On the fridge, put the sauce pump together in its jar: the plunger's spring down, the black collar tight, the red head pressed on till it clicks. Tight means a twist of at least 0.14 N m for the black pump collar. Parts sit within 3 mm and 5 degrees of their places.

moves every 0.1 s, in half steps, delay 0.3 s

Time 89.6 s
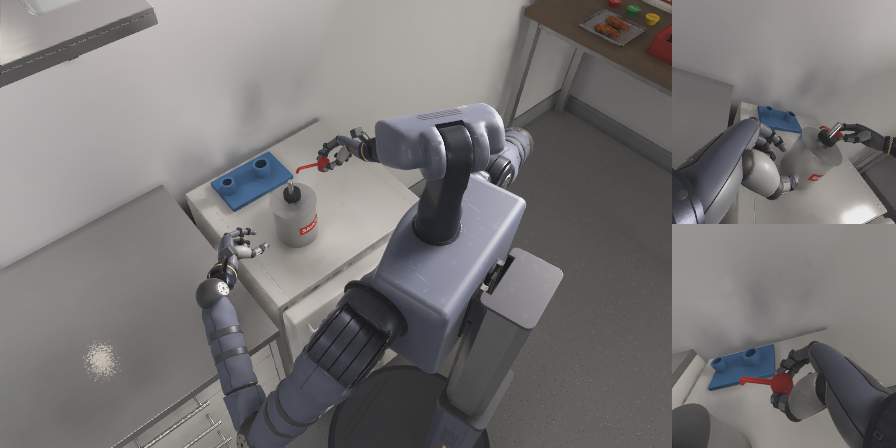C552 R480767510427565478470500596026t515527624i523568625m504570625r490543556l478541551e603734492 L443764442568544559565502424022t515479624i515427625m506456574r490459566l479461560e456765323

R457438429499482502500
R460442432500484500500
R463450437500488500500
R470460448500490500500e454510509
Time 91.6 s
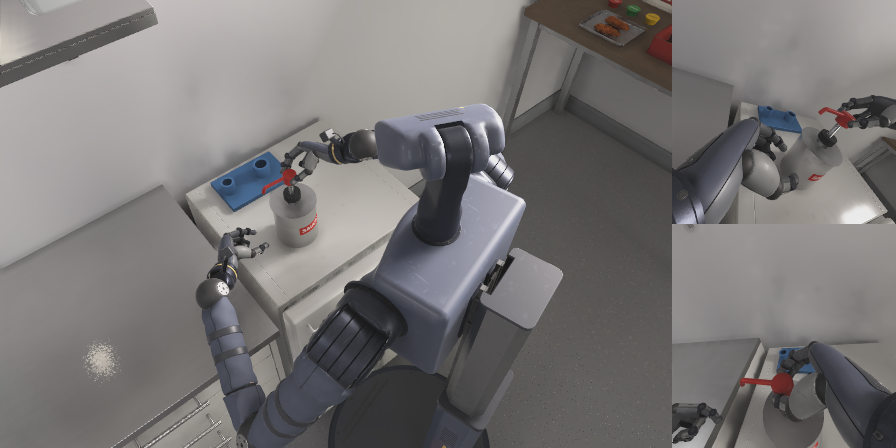C552 R463745478435567465451498587026t514527624i523568625m504570625r490543556l478541551e580741497 L443764442568544559565502424022t515479624i515427625m506456574r490459566l479461560e456765323

R500520500
R502522501
R500524500
R500528500i497477492m501477490
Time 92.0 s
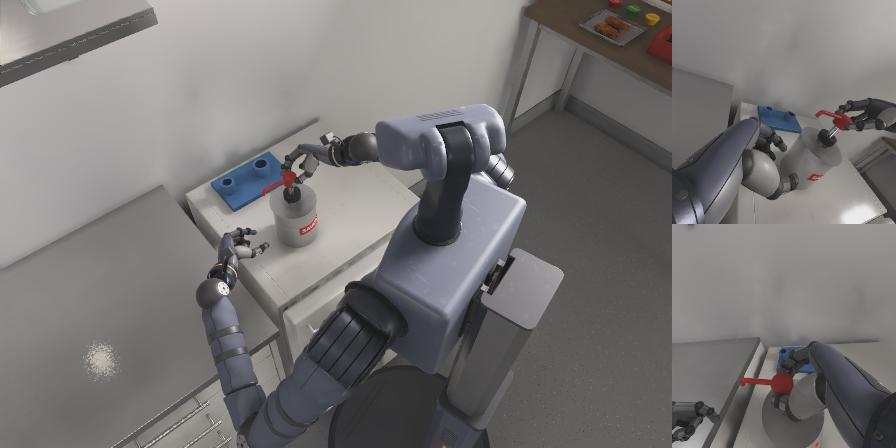C552 R463748478434567465451498587026t515527624i523568625m504570625r490543556l478541551e581742496 L443764442567544559565502424022t515479624i515427625m506456574r490459566l479461560e456765323

R500532500t502542479i497477491
R500536500t505544477
R499530502
R500522500
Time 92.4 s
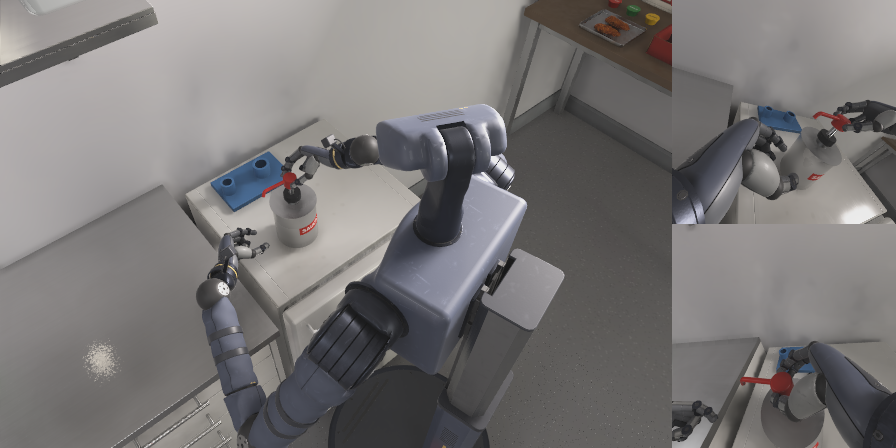C552 R464749478434566465451497587026t516527624i523568625m506570624r490543556l478541551e582742495 L444764442567544559565502424022t515479624i515427625m506456574r490459566l479461560e456765323

R500512500t503546475i497474491m499476490
R499504502t503547474i497474490m499475489
R499496502
R500496500t503546474
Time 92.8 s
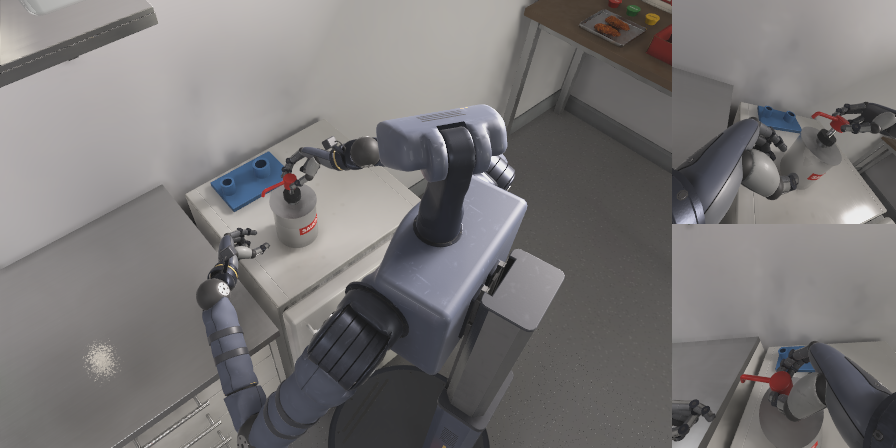C552 R464750478434567465451497587026t519528624i525568625m506569624r490543556l478541551e582742495 L443764442567544559565502424022t515479624i515427625m506456574r490459566l479461560e456765323

Rt503546475i495475491m499476490
Rt503545476i496476491
hold
R500498500
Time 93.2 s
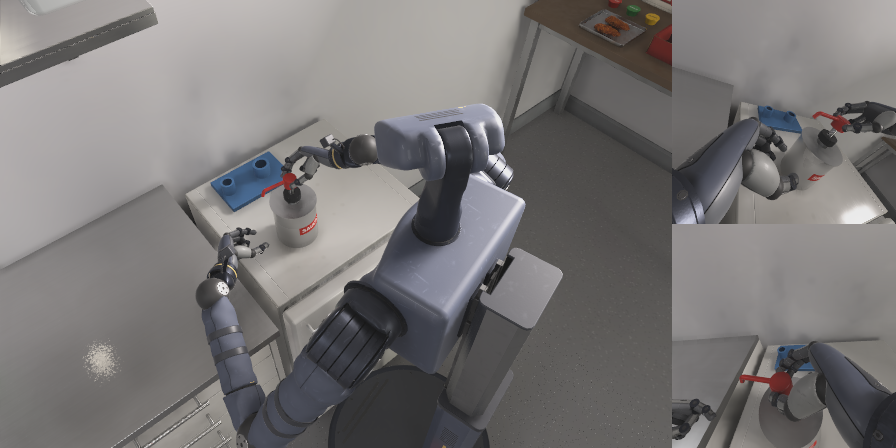C552 R464749478435567465451498587026t519527624i524568625m507569624r490543556l478541551e582742495 L443764442568544559565502424022t515479624i515427625m506456574r490459566l479461560e456765323

Rt503543478i495477492m498477491
R500496500i495478492
R500496500t504542479m498478491
hold
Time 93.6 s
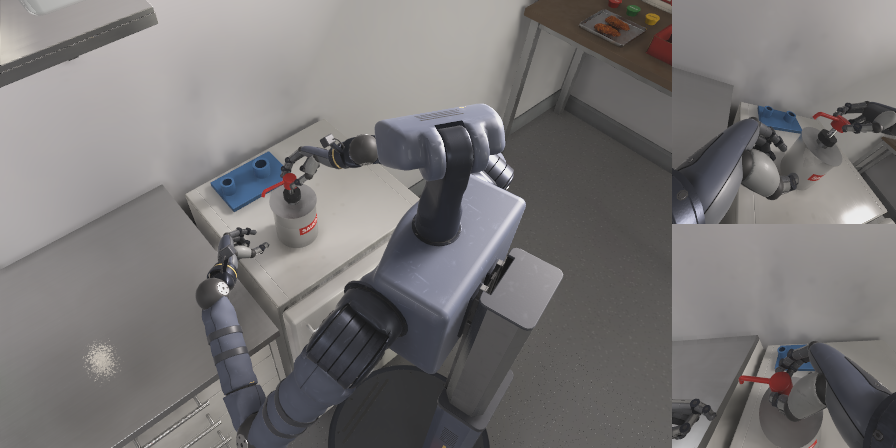C552 R464749478435567465451498587026t518527624i526568625m507570625r490543556l478541551e581742495 L443764442568544559565502424022t515479624i515427625m506456574r490459566l479461560e456765323

hold
Rt503533487i497483495m500483494
Rt501512497i499494499m500494498
Rt500499500i500501500m500501500
Rt500498500i500502500m500502500
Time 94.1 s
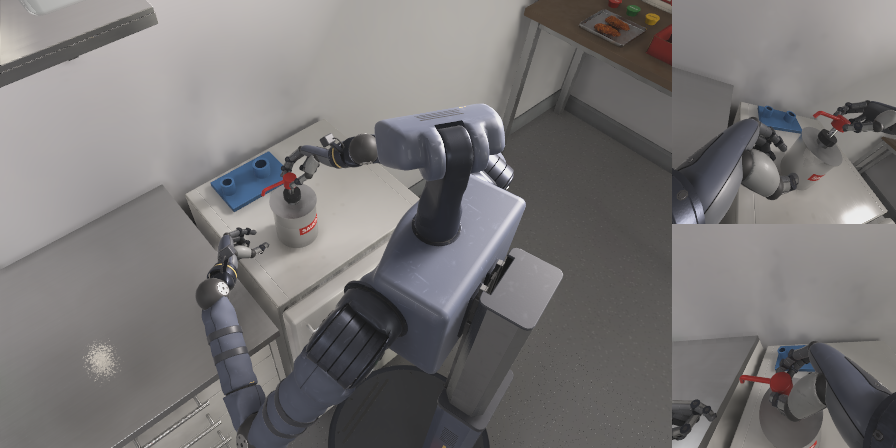C552 R463749479435567465451498587027t518527624i524568625m505569625r490543556l478541551e581742495 L443764442568544559565502424022t515479624i515427625m506456574r490459566l479461560e456765323

Rt500498500i500503500m500503500
Rt500497500i500504500m500504500
Rt499490500i500509500m501509500r500498504l500500503
Rt498492500i500506500m501507500r500499504l500499503
Rt498495500i499503500m501502500r500498507l501498506
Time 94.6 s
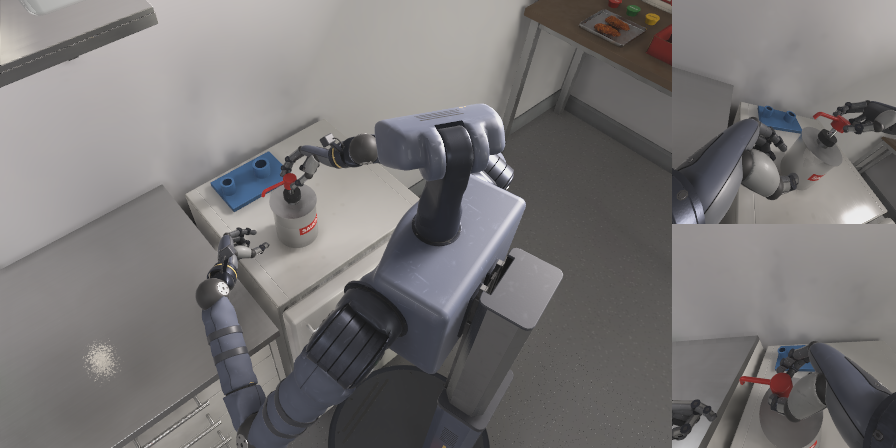C552 R463749478435567465451498587033t518524624i524571625m505572625r490543556l478541551e581742495 L443764442568544559565502424022t515479624i515427625m506456574r490459566l479461560e456765323

Rt498499500r500500504l500499503
R502498501t499496500i499503500m500502500r500500504
R506492505t499488500i500512500m500512500r500500502l500500502
R513484513r500500502
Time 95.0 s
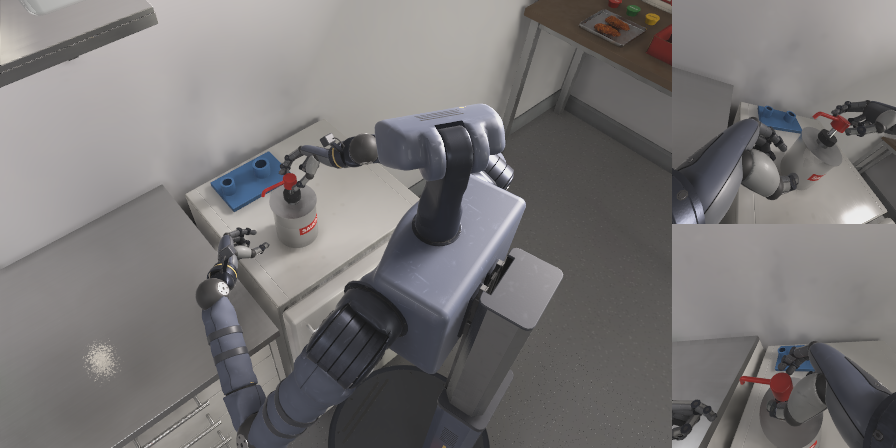C552 R463749479435567465451498587047t516516624i524578625m506579625r490541561l479540555e581742495 L443764442568544559565502424022t515479624i515427625m506456574r490459566l479461560e456765323

R515472530499500502500m500508500e522462518
R514460550r500499501l501500502
R503458567497500500500r500499501
R491460575497500500500
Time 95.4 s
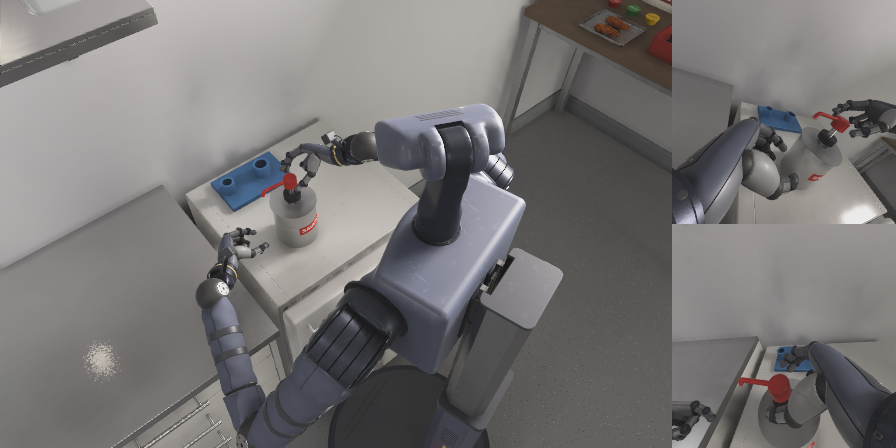C552 R465747480435567465451498587068t515506625i524588626m506589625r490541564l478540558e584738497 L443764442568544559565502424022t515479624i515427625m506456574r490459566l479461560e456765323

R483460579r500500501
R479462578499500502500
R480466573497500503500
R483468566
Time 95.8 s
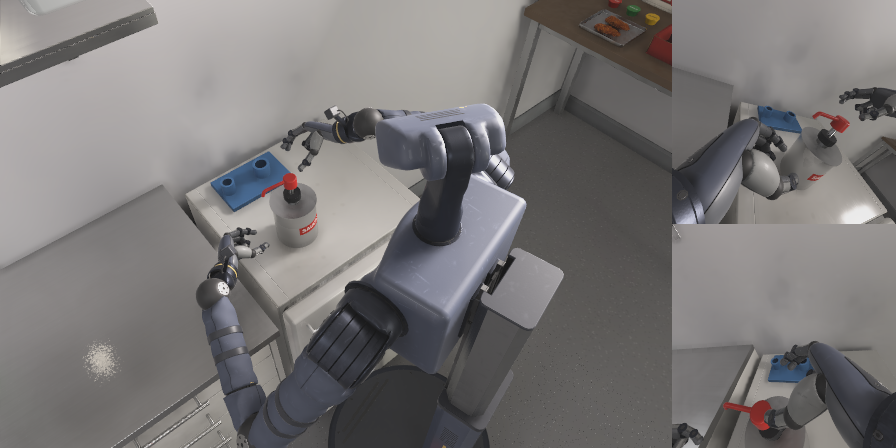C552 R465738495434566464451500587070t515504624i524589625m506590625r490540566l479540559e585729502 L443764442567544559565502424022t515479624i515427625m506456574r490459566l479461560e456765323

R490474548
R495484529
R498494512
R500498503
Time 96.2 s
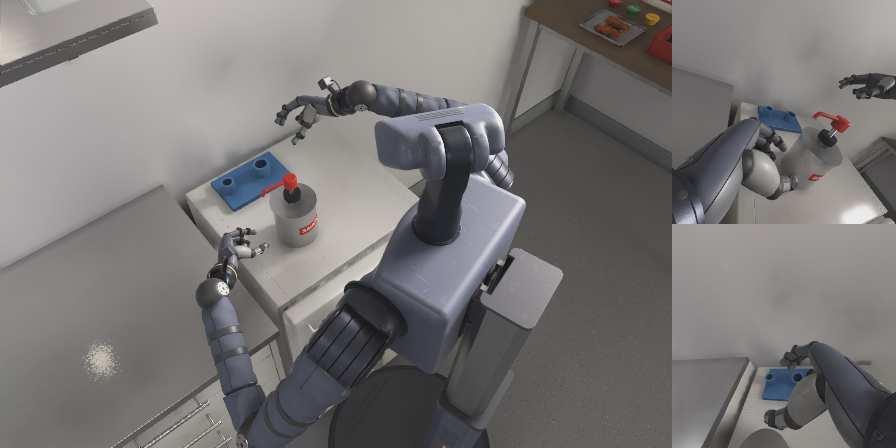C552 R461730510434565462451500587070t515504624i524589625m506590625r490540566l479540560e582726504 L443764442567544559565502424022t515479624i515427625m506456574r490459566l479461560e456765323

hold
hold
R500500500
hold
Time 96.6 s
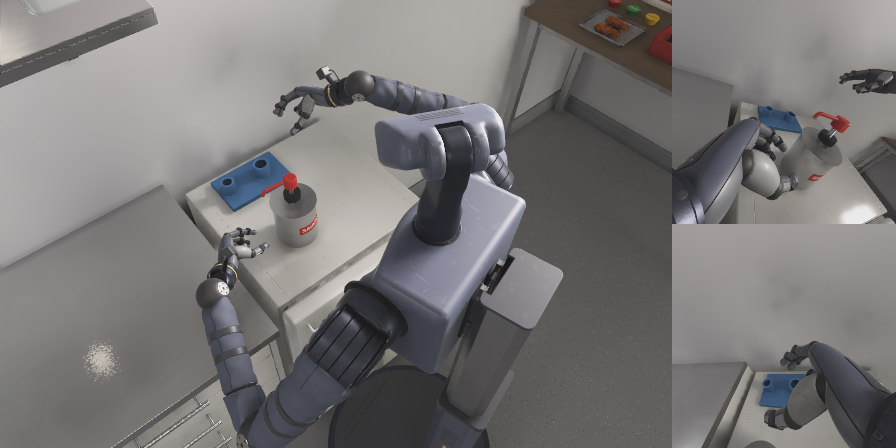C552 R461729512433565463451500587070t515504624i524589625m506590625r490540566l479540560e581726504 L443764442568544559565502424022t515479624i515427625m506456574r490459566l479461560e456765323

R500502500
hold
hold
hold
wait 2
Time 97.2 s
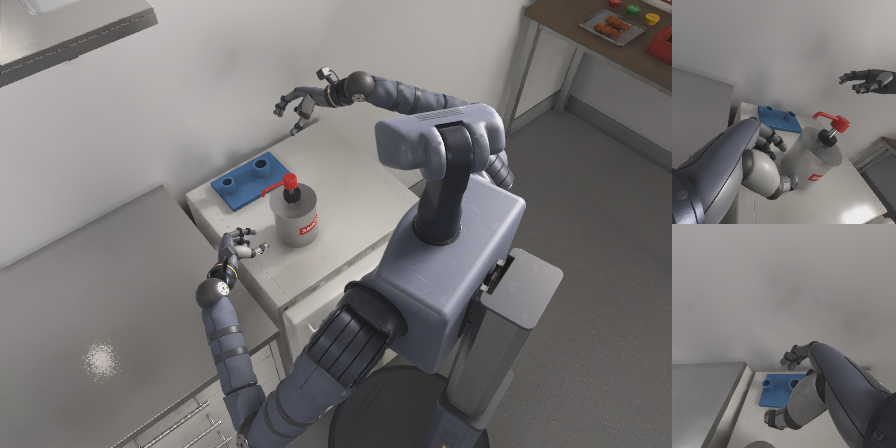C552 R461729512433565463451500587070t515504624i524589625m506590625r490540566l479540560e581726504 L443764442568544559565502424022t515479624i515427625m506456574r490459566l479461560e456765323

hold
hold
hold
hold
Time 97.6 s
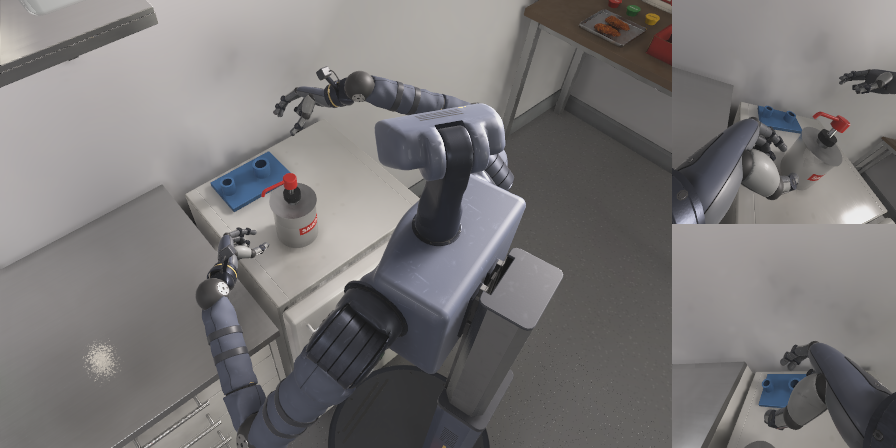C552 R461729512433565463451500587070t515504624i524589625m506590625r490540566l479540560e581726504 L443764442568544559565502424022t515479624i515427625m506456574r490459566l479461560e456765323

hold
hold
hold
hold
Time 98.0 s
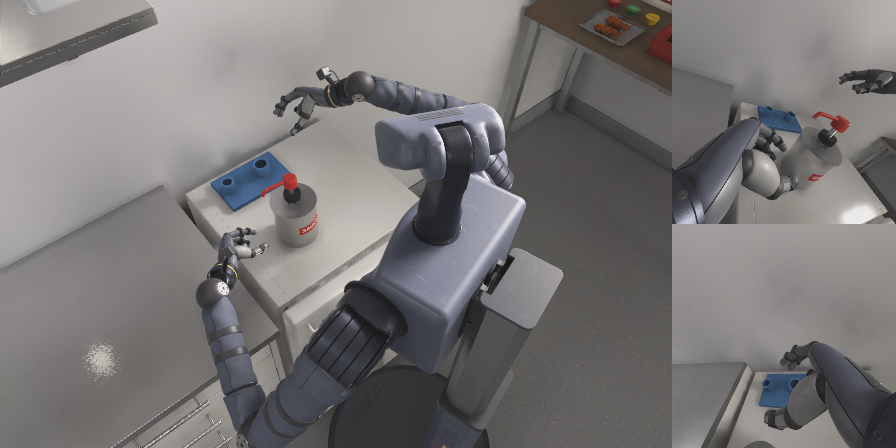C552 R461729512433565463451500587070t515504624i524589625m506590625r490540566l479540560e581726504 L443764442568544559565502424022t515479624i515427625m506456574r490459566l479461560e456765323

done
